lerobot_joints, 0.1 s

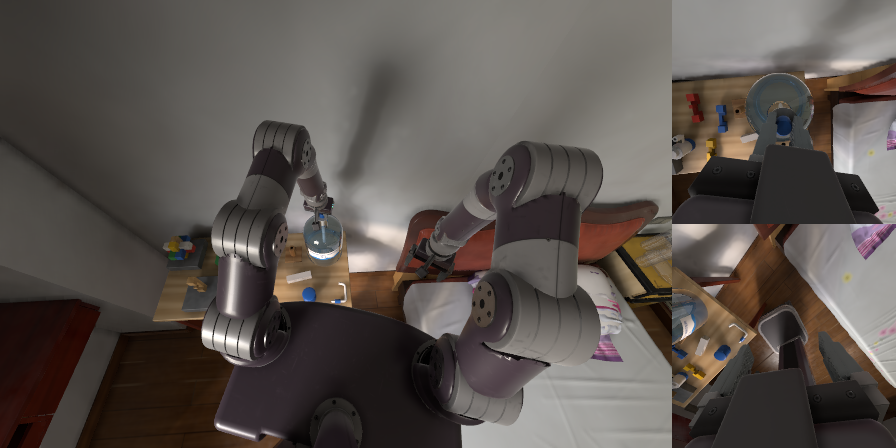R joints 0 22 31 116 -1 11 20, 356 -191 1087, 0 0 -100, -32 -95 0, 94. L joints -1 45 20 95 -15 2 17, 522 179 1047, 30 0 -96, 0 -100 0, 22. Torso joints 933. Base. Camera 12 15 1795, 53 12 -84, 21 -98 0
{"right_j1.pos": 0.2, "right_j2.pos": 22.5, "right_j3.pos": 30.6, "right_j4.pos": 115.7, "right_j5.pos": -0.9, "right_j6.pos": 11.4, "right_j7.pos": 19.6, "right_grip.pos": 100, "left_j1.pos": -1.5, "left_j2.pos": 44.6, "left_j3.pos": 20.3, "left_j4.pos": 95.4, "left_j5.pos": -15.4, "left_j6.pos": 2.4, "left_j7.pos": 16.5, "left_grip.pos": 24, "t1.pos": 932.6, "forward.pos": 0.0, "left.pos": 0.0, "turn_left.pos": 0.0}

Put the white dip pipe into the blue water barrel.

{"right_j1.pos": 0.2, "right_j2.pos": 22.5, "right_j3.pos": 30.6, "right_j4.pos": 115.7, "right_j5.pos": -0.9, "right_j6.pos": 11.4, "right_j7.pos": 19.6, "right_grip.pos": 100, "left_j1.pos": -1.5, "left_j2.pos": 44.4, "left_j3.pos": 20.8, "left_j4.pos": 95.1, "left_j5.pos": -15.8, "left_j6.pos": 2.5, "left_j7.pos": 16.9, "left_grip.pos": 15, "t1.pos": 932.6, "forward.pos": 0.1, "left.pos": 0.1, "turn_left.pos": 0.0}
